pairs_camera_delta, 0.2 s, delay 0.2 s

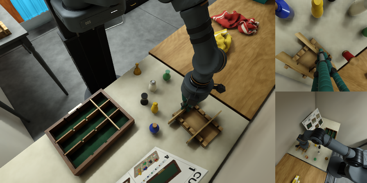R 215 70 706, 3 54 84, -61 -65 44, 11. Base. Camera 672, -3 -54 -84

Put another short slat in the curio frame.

position x=-1 y=-8 z=-14 rotation rx=+0.0 ry=-0.1 rz=-0.2 grip=-10 | base forward=+0 left=+0 turn_left=+0.0
